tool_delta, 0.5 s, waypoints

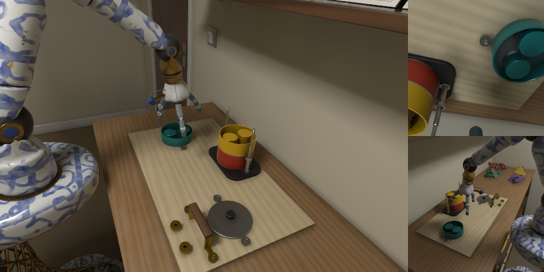R -60 425 760, 14 98 12, -19 -9 98, 142, tips 0 -82 147, 71 41 147, -71 41 147. Base. Camera 589, 3 54 84, 100 -5 0

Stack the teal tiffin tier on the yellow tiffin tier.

R513598544498497500500t500499500i500500500m500499500 B500500500
